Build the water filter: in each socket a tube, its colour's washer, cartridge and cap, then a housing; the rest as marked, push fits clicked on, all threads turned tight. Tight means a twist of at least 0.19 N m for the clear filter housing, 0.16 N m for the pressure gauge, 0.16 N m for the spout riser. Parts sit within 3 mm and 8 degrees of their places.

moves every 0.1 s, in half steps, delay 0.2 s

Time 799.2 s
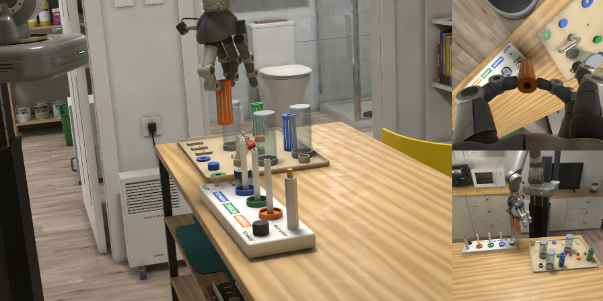C515 R497570667502600503547497588031t500471658i530594676m500525660r470595676e431431692

R532496382
R532496382
R532498382
R534498383
R534498383e532548447
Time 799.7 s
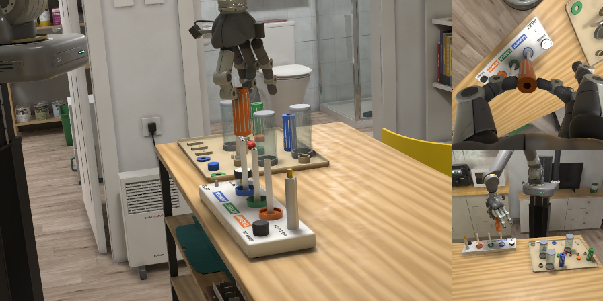C515 R506569634501600503547497588031t500471658i530594676m500525660r470595676e440440676

R530498388
R527496401
R520488422
R512482448
R508490477
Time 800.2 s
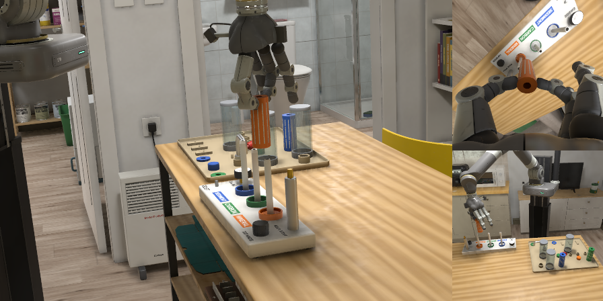C515 R514568606501600503547497588031t500471658i530594676m500525660r470595676e447453661

R503504495
R500512500
R500510500
R499506502
hold
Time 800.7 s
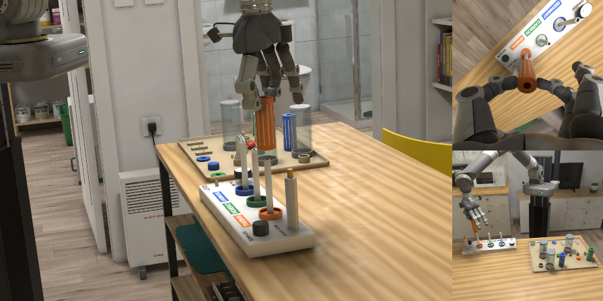C515 R515569603502600503547497588031t500471658i530594676m500525660r470595676e447455659

hold
hold
R500512500
R500526500
R498530499
